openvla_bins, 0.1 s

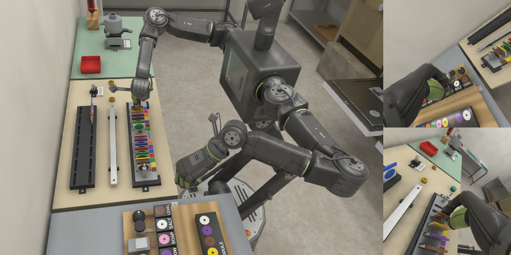R -238 -95 1366, -12 68 73, -10 -74 67, 1, tips 15 37 125, 24 52 126, 6 54 126, -10 42 58, -21 41 53. L -14 162 923, -10 73 67, 96 -12 27, 0, tips 15 -42 124, 24 -50 125, 6 -50 125, -10 -42 60, -22 -40 55. Base. Camera 947, 9 -73 -67

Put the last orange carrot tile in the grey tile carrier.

128 128 128 118 129 126 1 128 127 128 128 128 128 128 128 128 128 128 130 128 127 129 128 128 128 128 128 128 0 128 128 128 128 128 128 128 128 128 128 128 128 128 128 128 128 128 128
